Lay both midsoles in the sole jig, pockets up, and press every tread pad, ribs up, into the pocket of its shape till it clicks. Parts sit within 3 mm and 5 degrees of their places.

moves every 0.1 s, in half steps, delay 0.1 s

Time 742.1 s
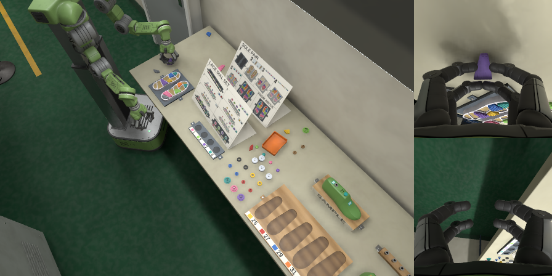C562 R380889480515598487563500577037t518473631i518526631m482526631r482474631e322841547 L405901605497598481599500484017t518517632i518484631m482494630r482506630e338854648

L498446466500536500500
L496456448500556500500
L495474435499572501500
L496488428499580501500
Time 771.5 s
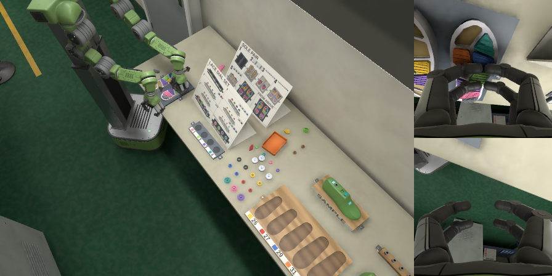C562 R390888500489598483584500445036t518474631i518526631m482526630r482474631e330839545 L425899545489598485573498432003t518510626i518491625m482492630r482508630e377833608

hold
L493526510
L493512510t500505505i500496505m500496500r500504500
L494490508t500511506i500488506m500488501r500512501
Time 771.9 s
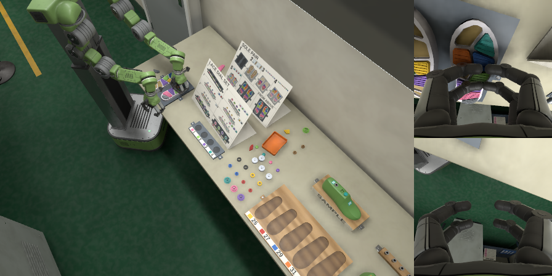C562 R390889500489598483584500445036t518474631i518526631m482526630r482474631e330839545 L425899545490598486573498432003t518510625i518492625m482493629r482507629e377834608

L494468508499498507500t500515505i500482505m500482501r500518501
L491454508497490503500t500514504i500484503m500485501r500515501
L484454513499478501500i500491501
L477472522499458501500t500502500i500497500
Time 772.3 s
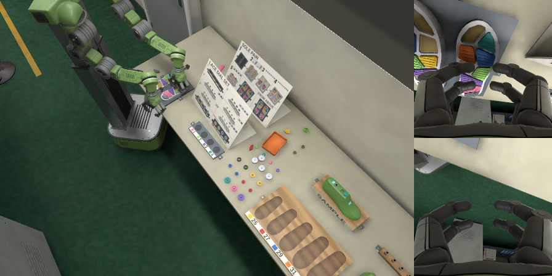C562 R391889500489598484584500445036t518474631i518526631m482526630r482474631e330839546 L424893546487598485575500434031t518524631i518477630m482478630r482522630e376834609

L473488529499438501500
L469500536501424501500t500499499
L466500539501418501500
L466500545500414500500
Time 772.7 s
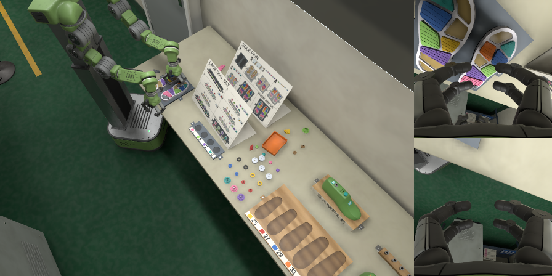C562 R391889500489598484584500445036t518474631i518526631m482526630r482474631e330839546 L419890551494598481596500470036t518526631i518474631m482474631r482526631e368841617

L464500546500414500500
L464500549499414501500
L464500552499414501500
L463500553500414500500
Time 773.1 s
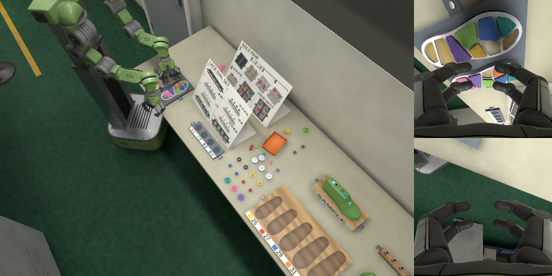C562 R391889500489598484584500445036t518474631i518526631m482526630r482474631e330839546 L411890563509598481591500541036t518526631i518474631m482474631r482526631e353850630

L461500555500412500500
L460500556500412500500
L457502559501414501500
L456500560501414501500
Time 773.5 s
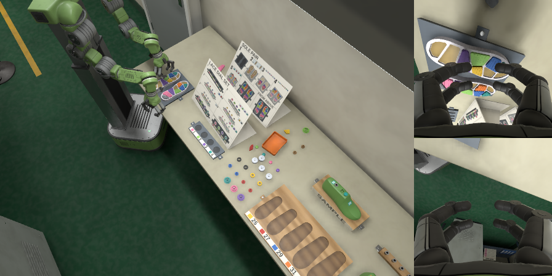C562 R391889500489598484584500445036t518474631i518526631m482526630r482474631e330839545 L404890573518598488554500584036t518526631i518474631m482474631r482526631e346853637

L453500560500412500500
L451502559500412500500
L450504557501416501500
L451506553501424501500
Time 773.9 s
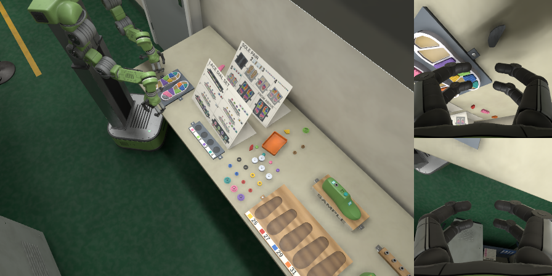C562 R391889500489598484584500445036t518474631i518526631m482526630r482474631e330839545 L394890586522598501492501600036t518526631i518474631m482474631r482526631e338854645

L457510548501432501500
L469510534501452501500
L481506518501472501500
L491502508501488501500
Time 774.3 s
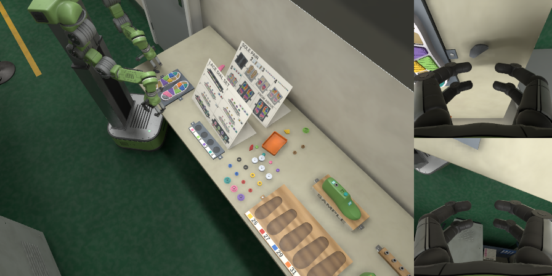C562 R391889500489598483584500445036t518474631i518526631m482526630r482474631e330839545 L386891596519598511447500585036t518526631i518474631m482474631r482526631e334854651

hold
hold
hold
hold
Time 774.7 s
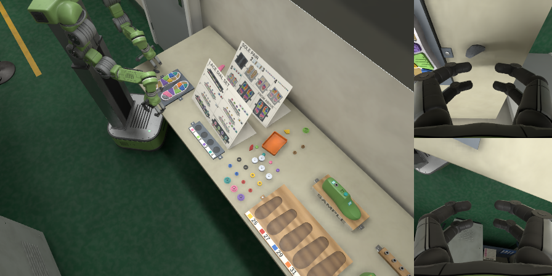C562 R391889500489598483584500445036t518474631i518526631m482526630r482474631e330839545 L385891597517598513442500582036t518526631i518474631m482474631r482526631e334854651

L497500500
hold
L497500500
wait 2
L500500500499508499500t500498500i500502500m500502500r500498500
L501500496499520499500t500498499i500503499m500503499r500497499
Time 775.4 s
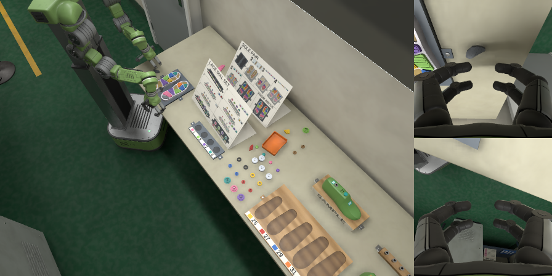C562 R391889500489598483584500445036t518474631i518526631m482526630r482474631e330839545 L385892597518598512444500583035t518526631i518474631m482474631r482526631e334854651

L506498489500538500500t500499500i500502500m500502500r500498500
L509498483500556500500t500499499i500502499m500503499r500497499
L509500480499570501500t500500501i500500501m500500501r500500501
L507502479499578501500
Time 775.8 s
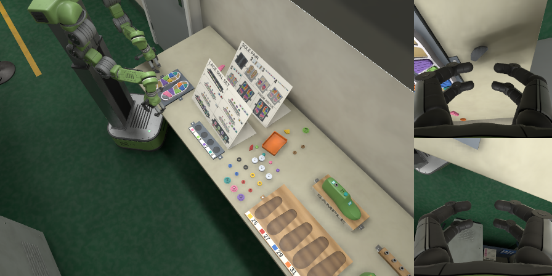C562 R391889500489598483584500445036t518474631i518526631m482526630r482474631e330839545 L386892594520598506473500596031t518524630i518477630m482477630r482523630e334855651

L506506480499570501500
L502512484500556500500m500499500e494496506
L502518490500538500500
L499520496500520500500
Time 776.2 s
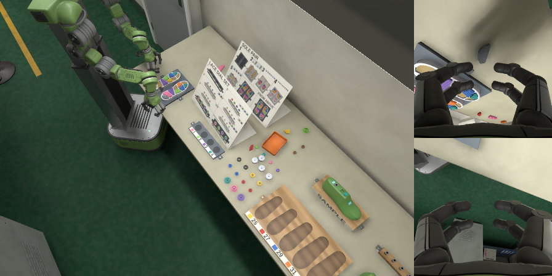C562 R391889500489598483584500445036t518474631i518526631m482526630r482474631e330838546 L388894589520598496522500597032t518524631i518476631m482476631r482524631e333855652

L499518499
L499512501
hold
hold
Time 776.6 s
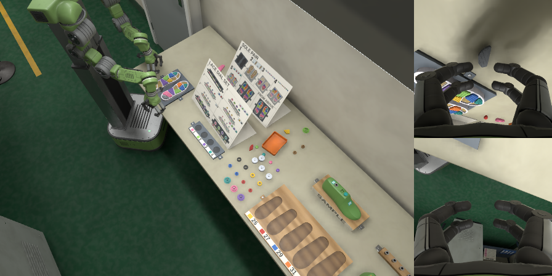C562 R391889500489598483584500445036t518474631i518526631m482526630r482474631e330838546 L388897589519598495525500597032t518524631i518476631m482476631r482524631e333855653

hold
L491508503500520500500t500494500i500505500m500505500r500494500
L486516503500540500500
L484522504499542501500i500505500m500505500
L489522503497534500500t500498500i500506500m500505500r500494500
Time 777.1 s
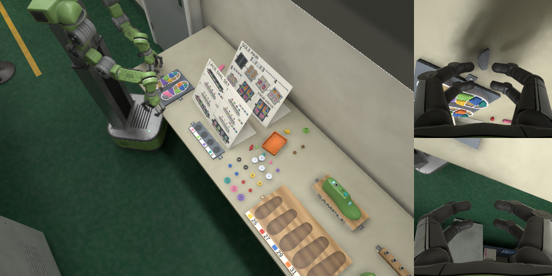C562 R391889500489598483584500445036t518474631i518526631m482526630r482474631e330838546 L386899589518598493539500592025t518520631i518479631m482479631r482520631e331855655

L493520501499518499500t500498500i500505500m500505500r500494500
L496516501t500497500i500506500m500505500r500494500
L497508500t500496500i500506500m500505500r500494500
L499502501500500500500t500496500i500506500m500505500r500494500
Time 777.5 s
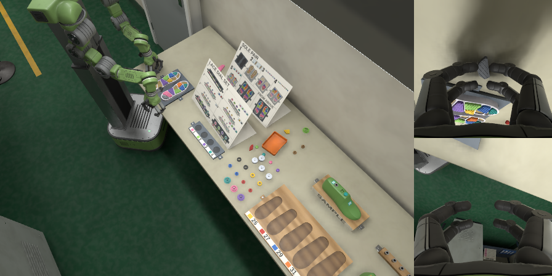C562 R391889500489598483584500445036t518474631i518526631m482526630r482474631e330838546 L385903589517598489553500585016t518517631i518485631m482485631r482513631e330856657

Lt500501499i500501499m500505499r500494499
Lm500505500r500494500
Lm500505500r500496500
Lm500505500
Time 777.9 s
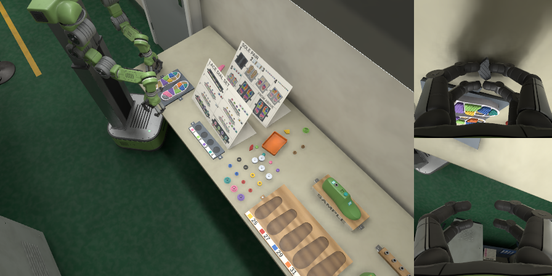C562 R391889500489598483584500445036t518474631i518526631m482526630r482474631e330838546 L385904589517598489553500585013t518517631i518487631m482490630r482507631e330856657

Lt500497500i500502500m500502499r500498499
Lt500495499i500505498m500503497r500495497
Lt500498500i500501500m500502499r500498499
Lt500496498i500504497m500505497r500495497
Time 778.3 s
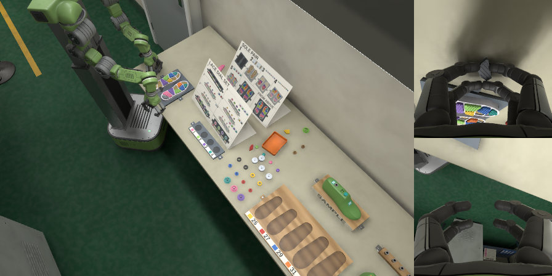C562 R391889500489598483584500445036t518474631i518526631m482526630r482474631e330838546 L385904589517598489553500585013t518516631i518487631m482493631r482505631e330856657

Li500505497m500505498
hold
Lm500505498
L499492501
L499480499500502500500
L499462493500508500500
L499448482500516500500
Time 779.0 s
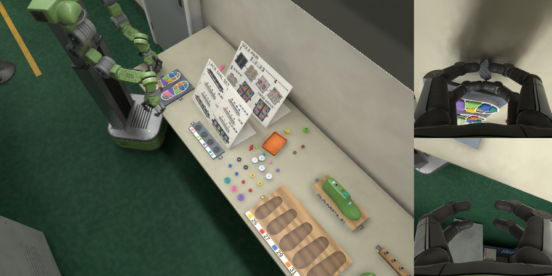C562 R391889500489598483584500445036t518474631i518526631m482526630r482474631e330838546 L385901589517598489554500584013t518516631i518487631m482493631r482505631e330856657

L499448462500532500500
L501456443500550500500
L499472425500568500500
L499486414500578500500
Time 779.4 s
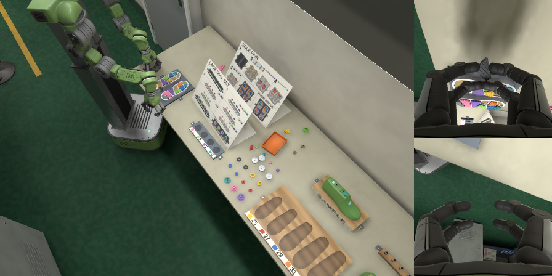C562 R391889500489598483584500445036t518474631i518526631m482526630r482474631e330838546 L385891577512598484580500559013t518516631i518487631m482493631r482505631e337854647

L499496414500580500500
L498500418500576500500
L496506433499566501500
L495512449497552500500
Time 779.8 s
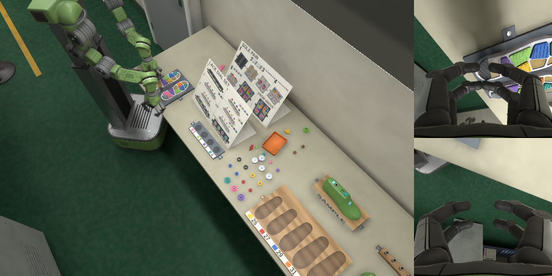C562 R391889500489598483584500445036t518474631i518526631m482526630r482474631e330838546 L385891560503598481599500514013t518516631i518487631m482493631r482505631e343852637

L496518470497532500500
L499520487499516499500
L499516499
L499510501
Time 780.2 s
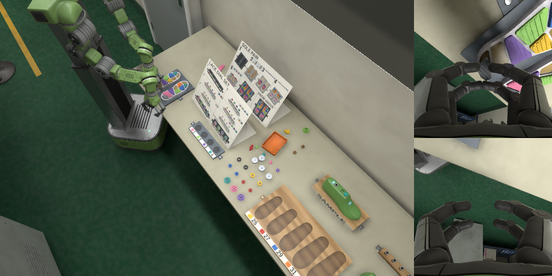C562 R391889500489598483584500445036t518474631i518526631m482526630r482474631e330838546 L384895554498598481600500492013t518516631i518487631m482493631r482505631e346851631

hold
hold
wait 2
L501500507
L503502511
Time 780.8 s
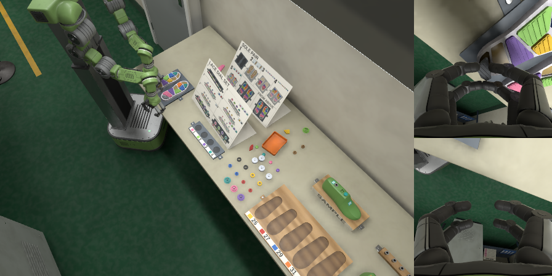C562 R391889500489598484584500445036t518474631i518526631m482526630r482474631e330838546 L384896554499598480600500492013t518516631i518487631m482493631r482505631e346852631

L501504510
L500506506
L499508504
L499506501
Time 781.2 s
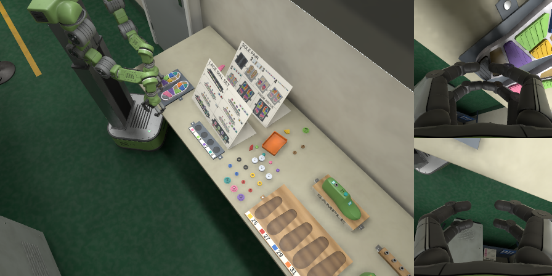C562 R391889500489598483584500445036t518474631i518526631m482526630r482474631e330838546 L385897556499598480600500492013t518516631i518487631m482493631r482505631e346852632

L499504501
hold
hold
hold
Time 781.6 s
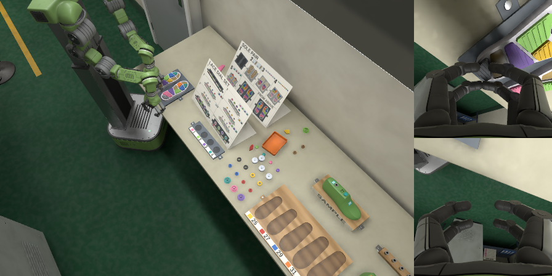C562 R391889500489598483584500445036t518474631i518526631m482526630r482474631e330838546 L385898556499598480600500493011t518515631i518488631m482493631r482505631e346852632

hold
Lt500498500i500502499m500503499r500497499
Lt500499500i500501500m500501500r500499500
Lt500501500i500499500m500499500r500501500
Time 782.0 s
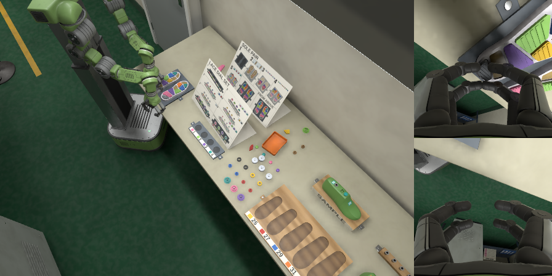C562 R391889500489598483584500445036t518474631i518526631m482526630r482474631e330838546 L385898556499598480600500492010t518514631i518488630m482493631r482505631e346852632

L499496501t500502500i500498500m500498500r500502500
L499490501t500503499i500497499m500498499r500502499
L497486503t500507500i500493500m500490499r500511499
L497490503t500505500m500490500r500512500
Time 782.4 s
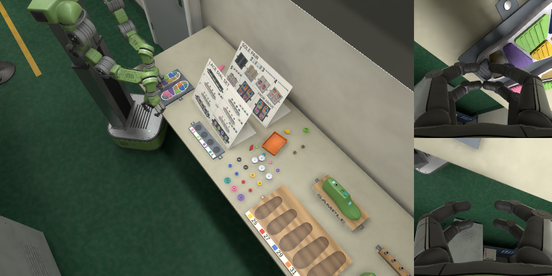C562 R391889500489598483584500445036t518474631i518526631m482526630r482474631e330838546 L385897556499598480600500492014t518516631i518487630m482491631r482507631e346852632

Lt500501500m500492500r500510500
hold
hold
L500500483t500494500i500503500m500503500r500496500
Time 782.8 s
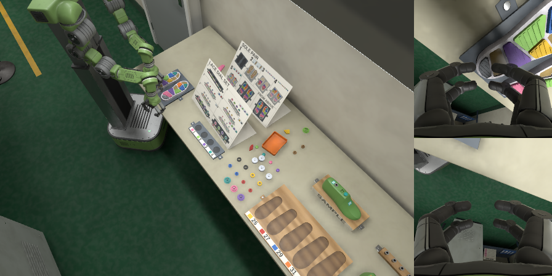C562 R391889500489598483584500445036t518474631i518526631m482526630r482474631e330838546 L385896556499598480600500492023t518520630i518481630m482481631r482519631e346852632

L502500467t500493500i500505500m500505500r500495500
L502498473m500505500r500495500
L500500492t500497500i500505500m500505500r500495500
Lt500498500i500505500m500505500r500495500
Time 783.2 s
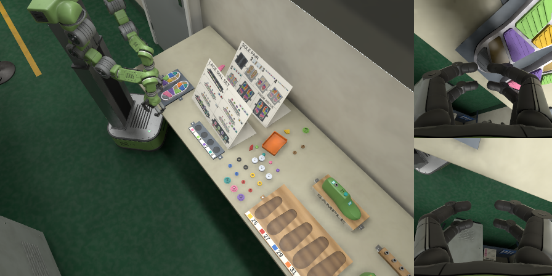C562 R391889500489598483584500445036t518474631i518526631m482526630r482474631e330838546 L385896551499598480600500492013t518513630i518484630m482485631r482515631e348851628

L499500504499500501500t500498500i500505500
L499506504t500501500i500501499m500501499r500498499
L499512501t500499499i500503498m500504498r500496498
L499520501t500501500i500501500m500501500r500499500
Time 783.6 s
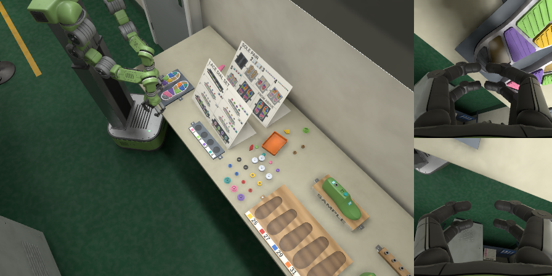C562 R391889500489598483584500445036t518474631i518526631m482526630r482474631e330838546 L385897551498598480600501492006t518511630i518489630m482490630r482510631e348851628

L496528504t500499500i500503499m500503499r500497498
L496536507r500498499
L494542508
L496538510i500500504
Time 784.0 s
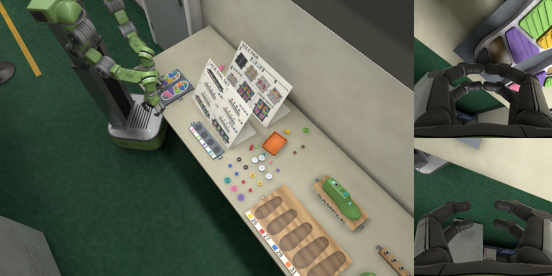C562 R390889500489598483584500445036t518474631i518526631m482526630r482474631e330838546 L385898551499598480600500492000t518509625i518493625m482492629r482507629e348851628

hold
hold
R501484499 L496522510t500503505i500498505m500499500r500501500
R501470499 L496508510t500508506i500491506m500492501r500508501
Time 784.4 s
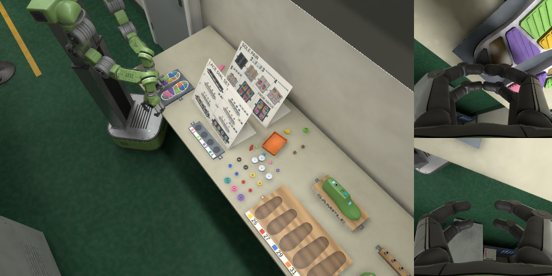C562 R390888500489598483584500445036t518474631i518526631m482526630r482474631e330838545 L385899551499598480600499493000t518509625i518493624m482492629r482507629e348851628

R500458494 L497488508t500515507i500483506m500485502r500516502
R497452489 L497468508t500517505i500481505m500484501r500517501
R496446484 L499452504t500514503i500486502
R495448483 L497446503t500505500i500494501m500494500r500506500
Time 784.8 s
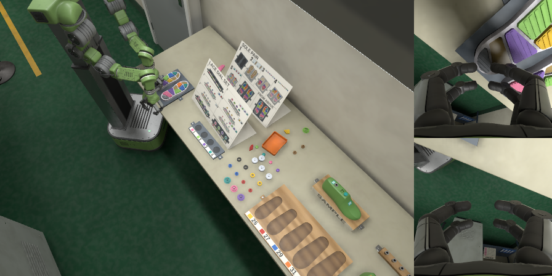C562 R391881498489598484584500445036t518474631i518526631m482526630r482474631e331835545 L385896551498598481600501492026t518522631i518480630m482480631r482520631e348851628

R492448474 L497440503t500501500
R492450466 L499434501
R493450462e519482482 L499432501t500499500e506488492
R492452463 L499430501
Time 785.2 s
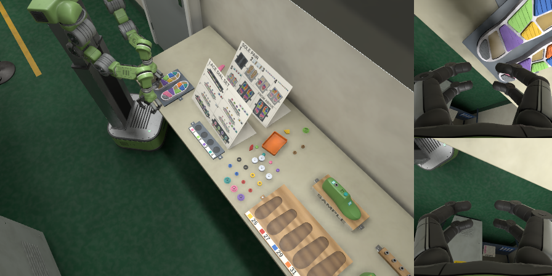C562 R389870493490598484584500445036t518474631i518526631m482526630r482474631e333829542 L385883552498598480600500492037t518527631i518474631m482474631r482526631e349848627

R493456465 L500418503
R493464470 L499410504
R496478484 L497428506
R496492496e504506496 L497456503
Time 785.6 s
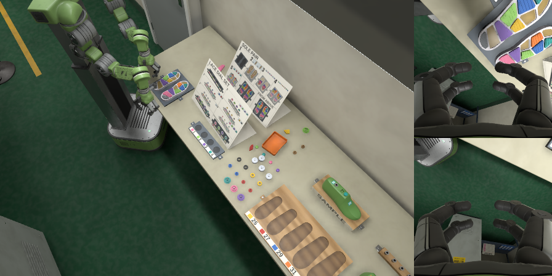C562 R389861485489598484584500445036t518474631i518526631m482526630r482474631e336825538 L385866552498598480600500493036t518526631i518474631m482474631r482526631e351841623

L499480504
hold
hold
R499498504 Le494472508
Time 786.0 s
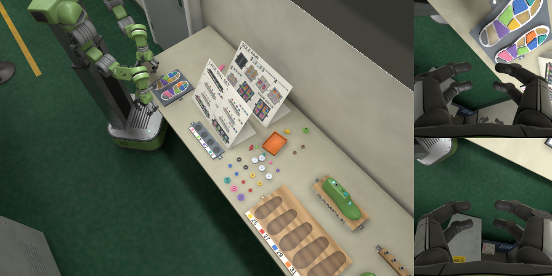C562 R388860484489598484584500445036t518474631i518526631m482526630r482474631e337825537 L385860552498598480600501492036t518526631i518474631m482474631r482526631e351837622

Le496472510
hold
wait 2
B501497502
B503492505
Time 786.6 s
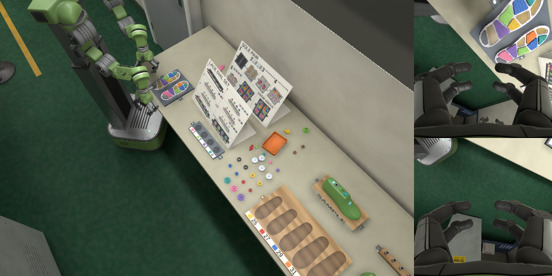C562 R388860484489598483584500445036t518474631i518526631m482526630r482474631e337825538 L385860552498598480600501492036t518526631i518474631m482474631r482526631e351837622

B505485510
B507479514
B508474517
B510468520
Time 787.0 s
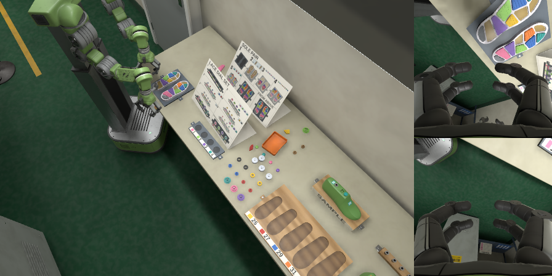C562 R393859480490598483586500448036t518474631i518526631m482526630r482474631e340825532 L388860548499598480600501496036t518526631i518474631m482474631r482526631e352837618

B512463524
B514458528
B516455531
B517451533
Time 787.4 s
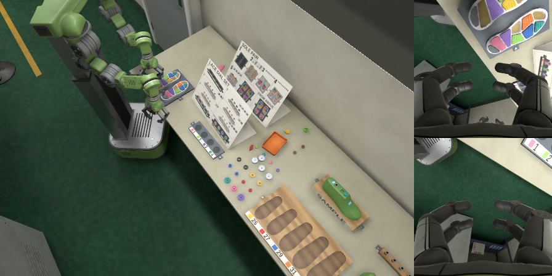C562 R405860469491598482589500455036t518474631i518526631m482526630r482474631e347825519 L394860537500598480600501503036t518526631i518474631m482474631r482526631e353837605

B518447535
B519444537
B521442539
B521440540
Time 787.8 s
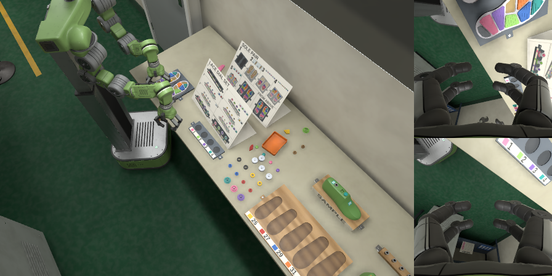C562 R426860455493598481594500466036t518474631i518526631m482526630r482474631e364825495 L407860520503598480599500516036t518526631i518474631m482474631r482526631e359837581

B521439540
B522438541
B522438541
B521439541
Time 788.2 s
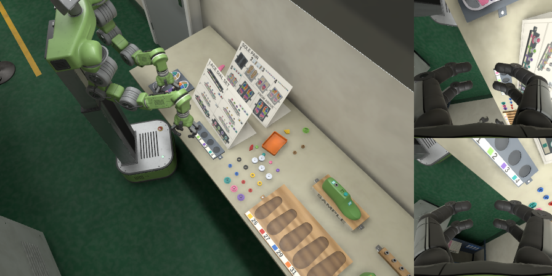C562 R446860444495598481597500476036t518474631i518526631m482526630r482474631e378825480 L420860507505598480597501526036t518526631i518474631m482474631r482526631e364837565

B521440540
B521442539
B520444537
B518447536
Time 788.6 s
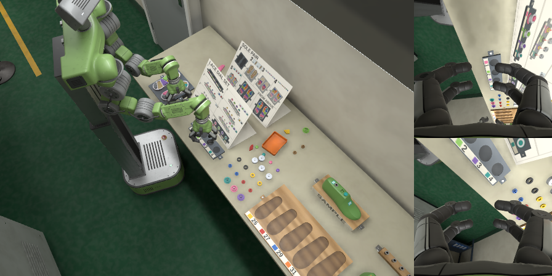C562 R469860434498598481599500488036t518474631i518526631m482526630r482474631e397825462 L436860494507598481593501538036t518526631i518474631m482474631r482526631e374837545

B517450534
B515454531
B514458528
B513463524
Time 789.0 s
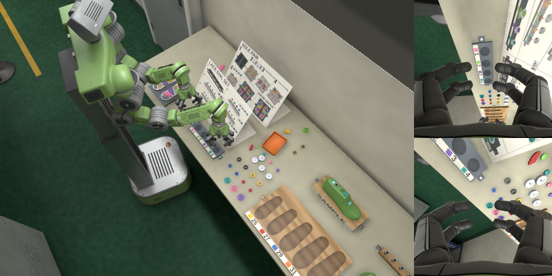C562 R489860429500598480600500498036t518474631i518526631m482526630r482474631e415825449 L450860486509598482588501547036t518526631i518474631m482474631r482526631e383837529

B511467521
B509473518
B507478515
B505484510
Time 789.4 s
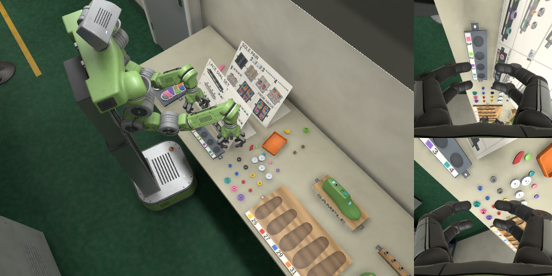C562 R502860427501598480600500504036t518474631i518526631m482526630r482474631e428825441 L460860481510598483585501552036t518526631i518474631m482474631r482526631e390837519

B503490506
hold
B500497501
B501494501
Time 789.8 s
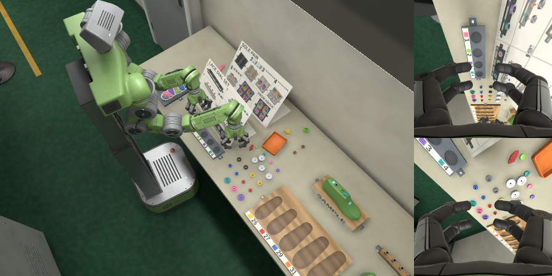C562 R505860426501598480600500506036t518474631i518526631m482526630r482474631e432825439 L462860479510598483585501553036t518526631i518474631m482474631r482526631e393837516

B502488502
B503483502
B504478502
B505473502
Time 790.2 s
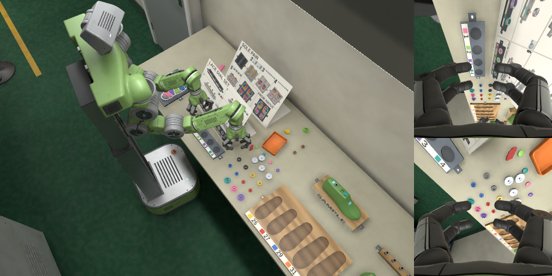C562 R508859423501598480600500506036t518474631i518526631m482526630r482474631e435825436 L465860476510598482584501554036t518526631i518474631m482474631r482526631e396837512

B505469503
B506465504
B507462505
B507458505
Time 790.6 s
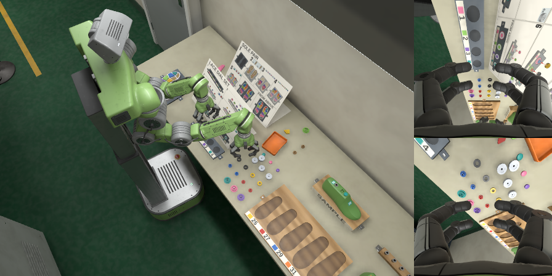C562 R517860413502598480600500507036t518474631i518526631m482526630r482474631e443825426 L473860465511598483584501554036t518526631i518474631m482474631r482526631e403837502

B507454505
B509450505
B510448506
B510445506
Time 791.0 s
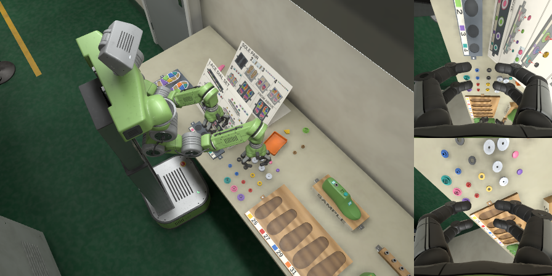C562 R531860398502598480600500509036t518474631i518526631m482526630r482474631e456825411 L486860450511598483583501556036t518526631i518474631m482474631r482526631e415837486

B510442506
B510440506
B510439507
B511438507
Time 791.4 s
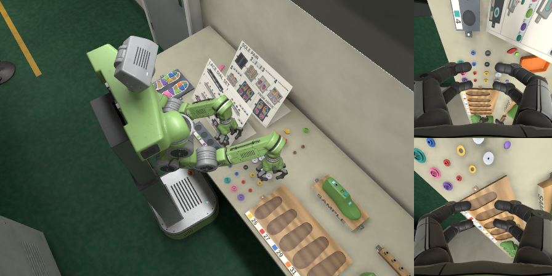C562 R550860379502598480599500511036t518474631i518526631m482526630r482474631e476825387 L504860429511598483582501558036t518526631i518474631m482474631r482526631e433837462

B511437507
B511436507
B511436507
B512436507
